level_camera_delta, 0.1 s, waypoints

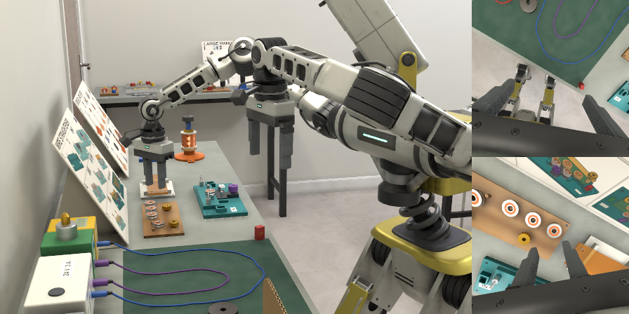R -228 517 1553, 1 100 0, -78 1 62, 39. L 65 335 1173, 0 100 0, -48 0 88, 110. Base. Camera 1413, 0 28 96, 100 1 0

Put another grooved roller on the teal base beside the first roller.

R486524495500500501500 L500500500500500500500 B500500500
